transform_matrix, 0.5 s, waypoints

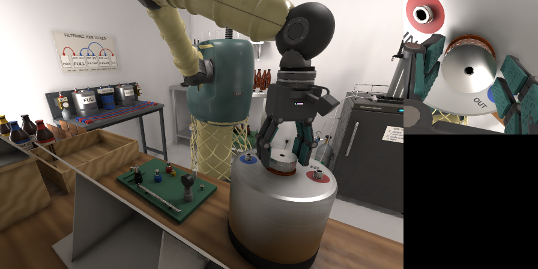R 858 -250 1027, 0 0 -100, -28 -96 0, 68. Camera 1137 -520 1219, -88 28 -38, 31 95 -1
matrix: 0.961 -0.278 0.003 0.858 -0.278 -0.961 -0.003 -0.250 0.004 0.002 -1.000 1.027; gripper: 0.068

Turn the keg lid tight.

matrix: 0.961 -0.276 0.003 0.858 -0.276 -0.961 -0.003 -0.250 0.003 0.002 -1.000 1.028; gripper: 0.046
